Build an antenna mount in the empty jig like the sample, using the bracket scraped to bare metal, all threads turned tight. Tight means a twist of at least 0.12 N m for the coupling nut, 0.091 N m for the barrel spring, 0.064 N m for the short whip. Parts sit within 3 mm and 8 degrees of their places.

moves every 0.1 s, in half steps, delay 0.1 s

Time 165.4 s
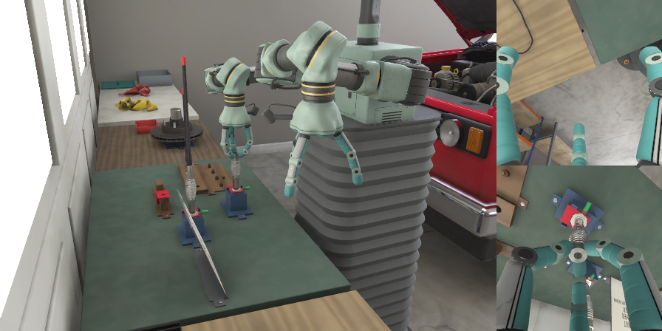C521 R489609563500600500510500401015t500483646i513507646m488507646e475567629 L531580446500600500464500593142t500582647i571459647m429459647e517536513

R504496502500600500500
R504498502500568500500e506528491
R501496502500534500500
hold
R501496502
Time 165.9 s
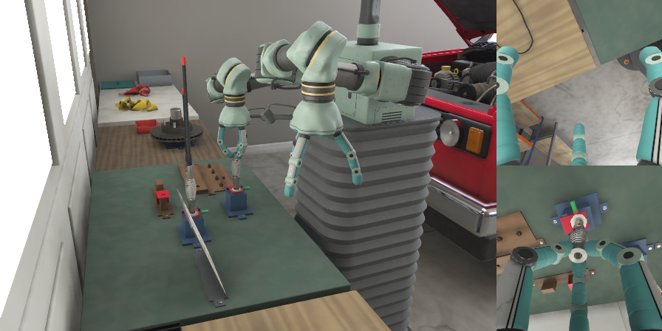C521 R489609563500600500451500413015t500483646i513507646m488507646e476572628 L531580446500600500464500593142t500582647i571459647m429459647e517536513

Ri484488489m515486489
hold
Rt500513494i488491492m512490492
R504496502500496500500t500504498i496497498m504496498
R504496502500490500500t500499500i500501500m499500500
R502498503500478500500t500498500i502501500m498501500
R501498502500462500500t500497500i503501500m497502500
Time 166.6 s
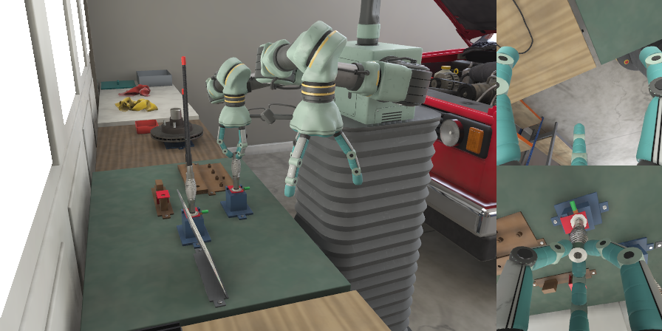C521 R489609563500600500454500411018t500481646i514508646m486508646e476571628 L531580446500600500464500593142t500582647i571459647m429459647e517536513

R501498502500430500500t500496500i503501500m497502500
R502498503500400500500t500497500i503501500
R502498503500382500500t500499500m497502500
R502498503500376500500i502502500
R501496502500376500500t500499500i502502500m498501500
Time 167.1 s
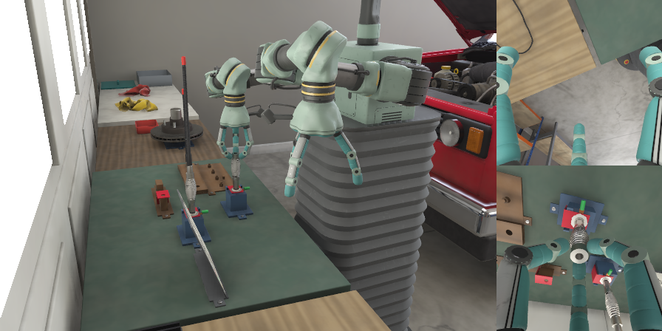C521 R489609563500600500520500402026t500478646i518510646m482510646e474564630 L531580446500600500464500593142t500582647i571459647m429459647e517536513

R501496502500376500500t500499500m498501500
R501498502499376498500e497472507
R504498502499374498500
R504498502500374500500
R504498502498374501500
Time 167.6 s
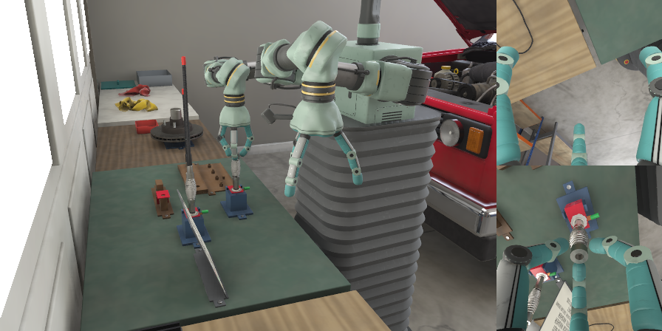C521 R489609563500600500594500465030t500477646i520511646m480511646e474556631 L531580446500600500464500593142t500582647i571459647m429459647e517535513

R501496502500374500500
R501496502500374500500
R501498502500376500500
R503498501500382500500
R501498502500420500500
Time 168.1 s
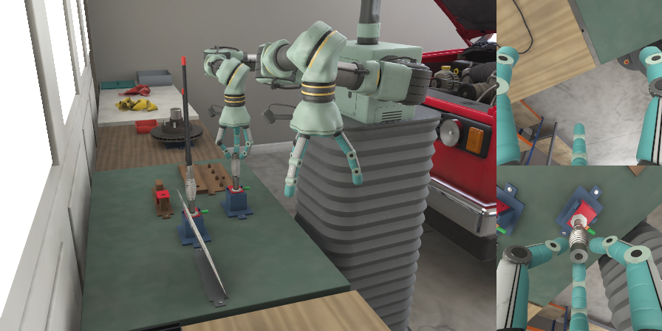C521 R489609563500600500580500560030t500477646i520511646m480511646e474547631 L531580446500600500464500593142t500582647i571459647m429459647e517536513

R503496501500462500500
hold
hold
R502498503
Rt500504500i497498500m503498500
R502498503500504500500t500505500m504498500
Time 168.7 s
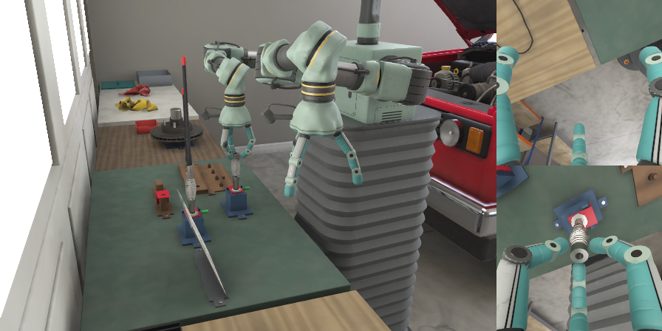C521 R489609563500600500562500579030t500477646i520511646m480511646e474546631 L531580446500600500464500593142t500582647i571459647m429459647e517536513

R503498501500510500500i496498500
R503498501500522500500t500505500i496498500m504498500
R503498501500534500500t500505500i496498500m504498500
R501498502500540500500t500501500i496498500m504498500
R502498503500542500500t500501500i499500500m501500500
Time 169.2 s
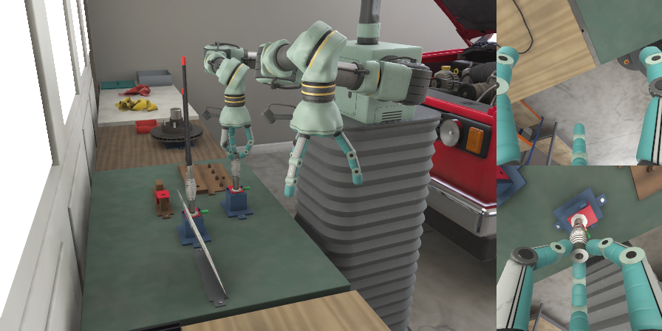C521 R489609563500600500573500568018t500483647i515509647m485509647e474547631 L531580446500600500464500593142t500582647i571459647m429459647e517536513

R502498503500542500500t500507497i492495496m507495496
R502498503500542500500t500514493i485492491m514491491
R501498502498542501500t500517491i480489487m519488487
R501496502498544501500i481491488
R504496502500544500500m518487488
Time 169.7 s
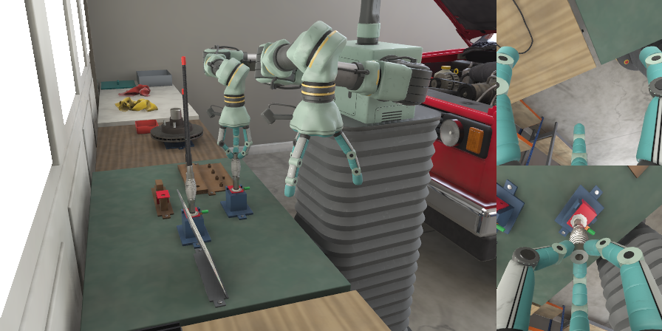C521 R489609563500600500592500539015t500485646i514506646m487509646e473550632 L531580446500600500464500593142t500582647i571459647m429459647e517536513

R503496501500542500500i481492489e499518498
R503496501500542500500
R503496501500542500500
R503496501500542500500
R501496502500542500500
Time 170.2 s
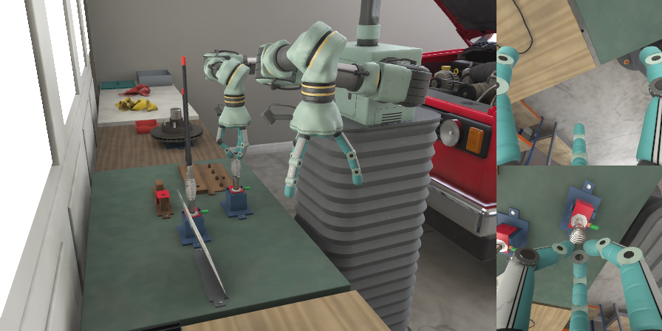C521 R489609563500600500600500506015t500485646i514506645m487509646e473553631 L531580446500600500464500593142t500582647i571459647m429459647e517536513

R502496503500542500500
R504496502500542500500i481493489m517486488
R503496501500542500500
R503496501500542500500
R501496502500542500500
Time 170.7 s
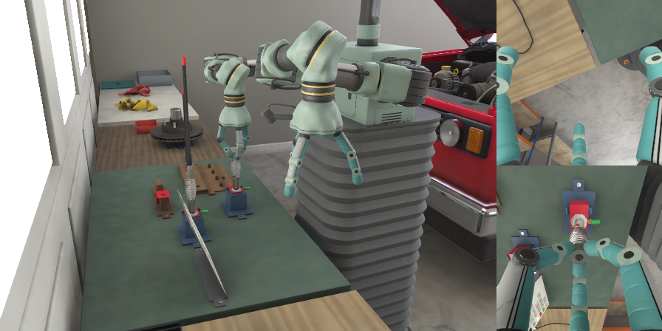C521 R489609563500600500597500475015t500485646i513507645m486508646e473556631 L531580446500600500464500593142t500582647i571459647m429459647e517536513

R503496501500542500500
R504496502500542500500
R504496502501544502500
R501496502501544502500
R501496502500542500500
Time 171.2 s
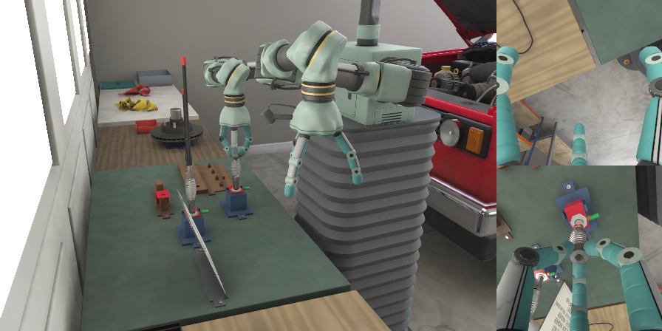C521 R489609563500600500581500441015t500485646i513507645m486508646e474559631 L531580446500600500464500593142t500582647i571459647m429459647e517536513

R501496502500542500500i481494489m517486488
R502496503500542500500
R503496501500542500500
R503496501500542500500
R503496501500534500500
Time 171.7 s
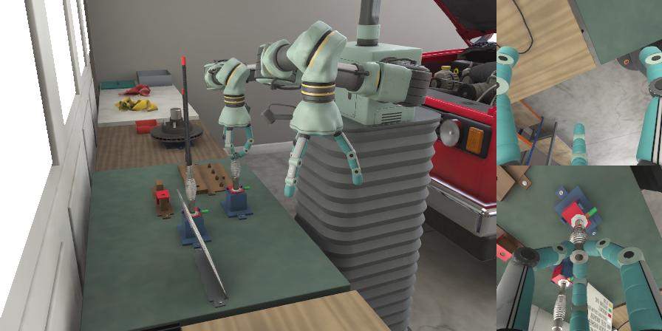C521 R489609563500600500556500417015t500485646i514506645m487509646e474562630 L531580446500600500464500593142t500582647i571459647m429459647e517536513

R501498502500492500500i479496489m516484488
hold
hold
hold
hold
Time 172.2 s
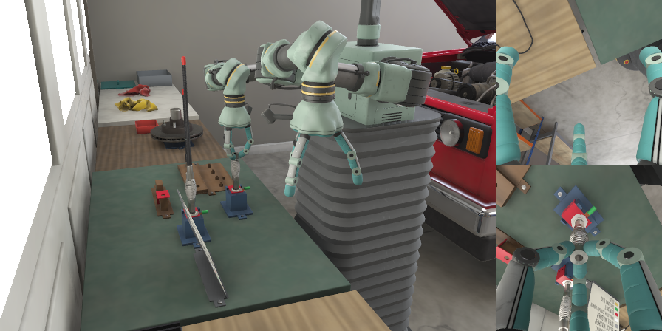C521 R489609563500600500557500418015t500485646i513507645m486509646e474561630 L531580446500600500464500593142t500582647i571459647m429459647e517536513

R504498502500516500500
R504498502500530500500
R504498502500526500500
R501496502500514500500
Ri480497490m516483488
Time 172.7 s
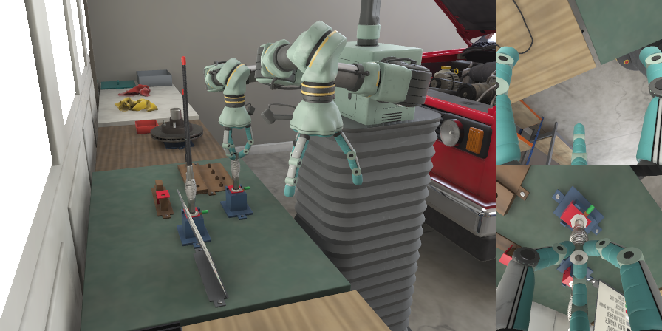C521 R489609563500600500546500411015t500485646i513506645m486509646e474562630 L531580446500600500464500593142t500582647i571459647m429459647e517536513

hold
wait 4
Ri479498490m516482488
hold
hold
Rt500507497i490498496m509491495
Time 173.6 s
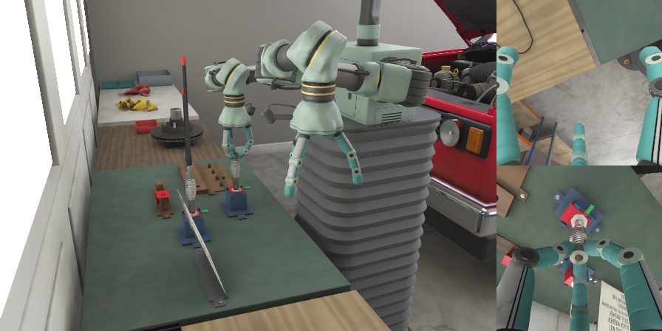C521 R489609563500600500545500410015t500485646i513507645m486509646e474563630 L531580446500600500464500593142t500582647i571459647m429459647e517536513

Rt500499500i500499500m501500500
Rt500498500i501500500m499501500
Rt500497500i502502500m498501500
Rt500497499i503503499m497501499
Rt500497500m497501500
Rm497501500
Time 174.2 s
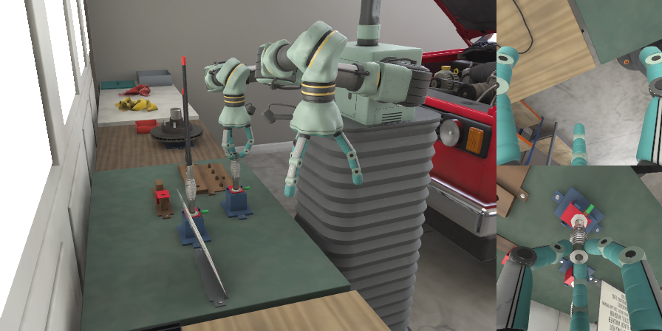C521 R489609563500600500544500410022t500481646i516508646m484511646e474562630 L531580446500600500464500593142t500582647i571459647m429459647e517536513

Rt500498500i502502500
Rt500498500i502502501m498500500
Rt500498500
R501490502t500498501
R501480502i501501501
R501470502
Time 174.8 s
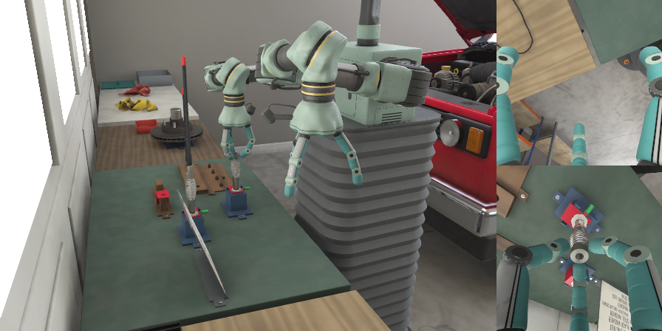C521 R489608563500600500544500410029t500477647i519511646m481512646e474562630 L531580446500600500464500593142t500582647i571459647m429459647e517536513

R504468502
R504474502
R504484502
hold
hold
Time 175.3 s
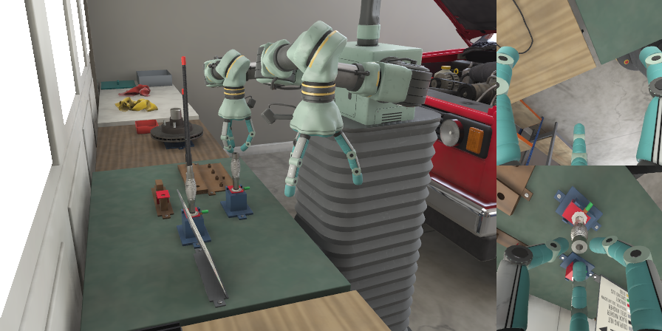C521 R489603563500600500544500410030t500477647i520511647m481512646e474558630 L531580446500600500464500593142t500582647i571459647m429459647e517536513

hold
R501492502 L501492502
R501480502e500484500 L502478503e500484500
R503462501e499468498 L504462502e500466500
R503448501e501454497 L504448502e502452499
R503450501e499456498 L503450501e501456497
R502462503e500464500 L503460501e499466498
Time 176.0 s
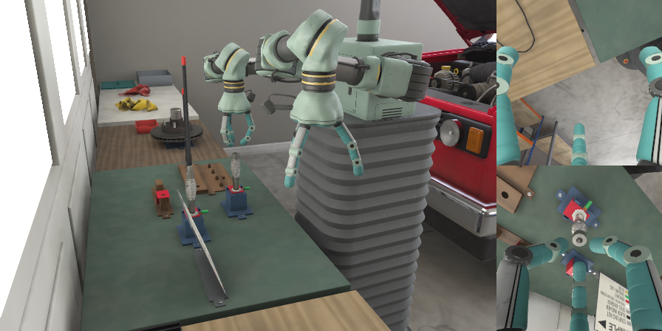C521 R489596563500600500544500410030t500477647i520511647m481512646e474551630 L531573446500600500464500593142t500582647i571459647m429459647e517528513

R501478502e500478500 Le497480499
hold
hold
hold
L502496503
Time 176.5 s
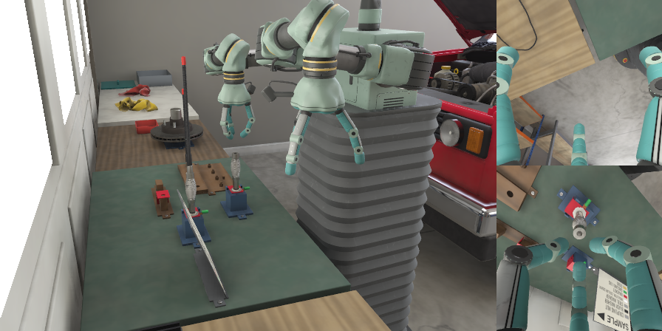C521 R489593563500600500544500410030t500477647i520511647m481512646e474548630 L531570445500600500464500593142t500582647i571459647m429459647e517525513

hold
R503494505t500504500i497498500m503498500
R495488518499500503500t500505498i495497498m504497498
R482482535t500503500i497498500m502499501
R464474566t500505498i494497497m505497498
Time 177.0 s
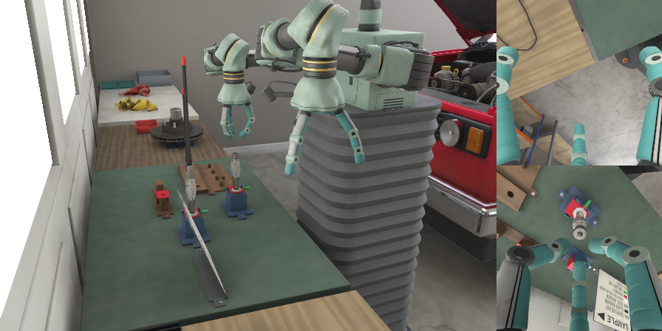C521 R488592565499600500544500410023t500481646i517510646m483510646e473547633 L531569446500600500464500593142t500582647i571459647m429459647e517525513

R447468593t500509496i488493494m511493495
R435462615t500502499i497499499m503498499
R432462624t500497502i504502503m497502502
R428460626t500494503
R428462626
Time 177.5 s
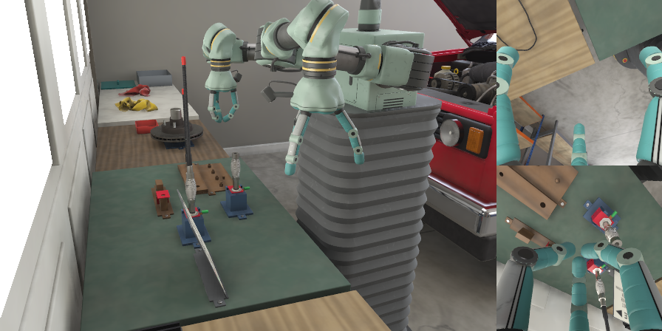C521 R474585588499600500544500410015t500483646i513508645m487508645e476540659 L531569446500600500464500593142t500582647i571459647m429459647e517525513

R429460623
R431460622
R431460622
R429460623
R429462623
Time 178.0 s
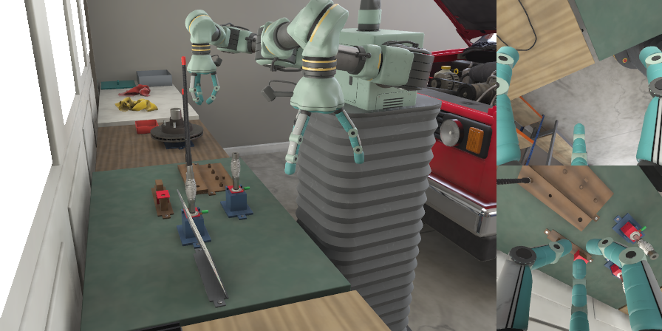C521 R457576617500600500544500410021t500481646i516509647m484509646e486532682 L531569446500600500464500593142t500582647i571459647m429459647e517525513

R431462622
R435464615
R443470600
R459484573
R477496546
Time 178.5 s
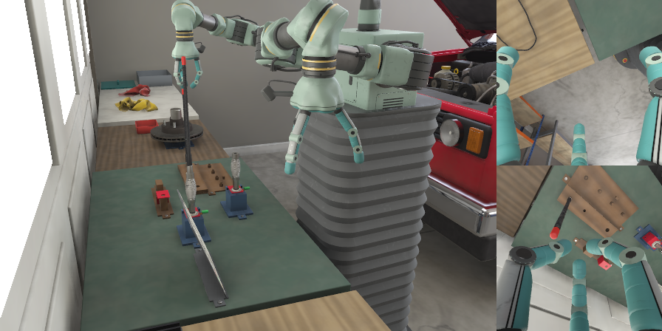C521 R442569643500600499544500410021t500481646i516509647m484509646e493528690 L531569446500600500464500593142t500582647i571459647m429459647e517525513

R491502520
hold
hold
hold
hold
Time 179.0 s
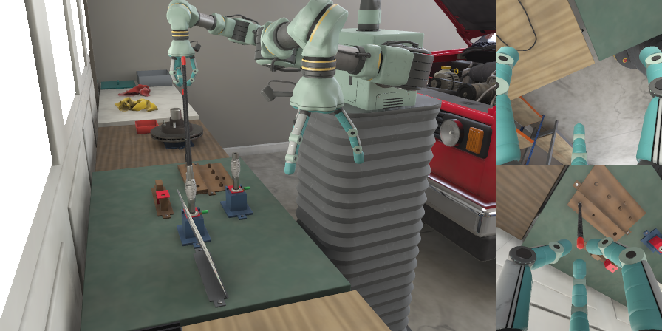C521 R439569647499600500544500410021t500481646i516509647m484509646e493528691 L531569446500600500464500593142t500582647i571459647m429459647e517525513

hold
R505496497
hold
hold
R505496497
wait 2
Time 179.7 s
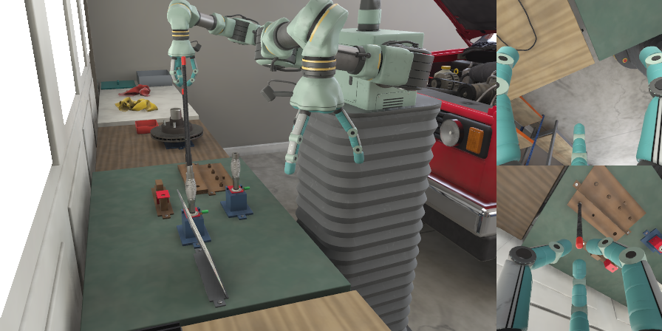C521 R439569647499600500544500410021t500481646i516509647m484509646e493528691 L531569446500600500464500593142t500582647i571459647m429459647e517525513

hold
R503510498
R502524496499500498500
R502534496
R502534499
